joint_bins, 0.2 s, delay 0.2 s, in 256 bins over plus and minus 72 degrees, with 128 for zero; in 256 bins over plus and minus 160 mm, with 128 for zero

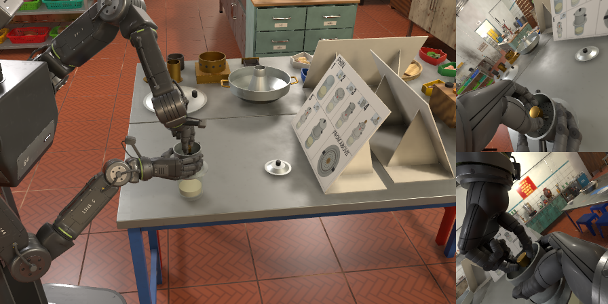R joints 10 -1 -45 114 -24 -42 112, 480 132 141, 41 91 -12, 91 -41 0, 72, tips 13 -4 104, 18 81 105, 3 81 105, -11 81 102, -23 79 90. L joints 133 4 -142 100 118 -81 153, 480 134 162, 0 0 -100, -1 -100 0, 21, tips 13 -23 105, 20 -56 105, 5 -56 106, -8 -34 55, -18 -33 50. Torso joints 681. Base. Camera 726 -898 836, -11 83 -55, 99 13 0

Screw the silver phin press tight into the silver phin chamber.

128 128 128 128 128 128 128 182 128 128 128 128 128 128 128 128 128 128 128 128 128 128 128 128 128 128 128 128 128 128 7 128 124 127 127 127 128 128 128 127 128 128 128 128 128 128 128 128 128 128
